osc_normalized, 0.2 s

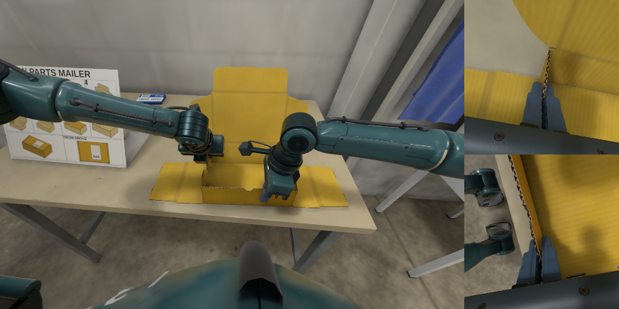R 390 -47 47, -1 18 -98, 100 2 -1, 4. L 510 124 65, 53 3 -85, 4 -100 0, 3. Base. Head 6 44. Camera 108 8 460, 72 7 -69, 10 -99 0

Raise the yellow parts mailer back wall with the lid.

[0.000, 0.000, 0.000, 0.000, 0.000, 0.000, 0.89, -0.063, 0.008, -0.026, 0.010, -0.203, 0.024, 0.93, 0.000, 0.000, 0.000, 0.000, 0.000]
